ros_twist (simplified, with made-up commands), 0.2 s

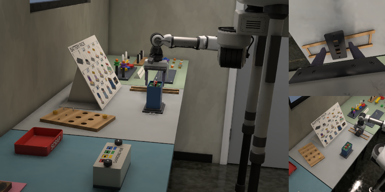R 583 -325 42, 0 0 -100, 100 3 0, 72. Base. Camera 381 1662 548, 12 -95 -28, -99 -14 4

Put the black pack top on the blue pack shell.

twist: {linear: {x: 0.000, y: 0.005, z: -0.056}, angular: {x: 0.00, y: 0.00, z: 0.00}}
gripper: {position: 0.072}
cmd_vel: {linear: {x: 0.000, y: 0.000}, angular: {z: 0.00}}
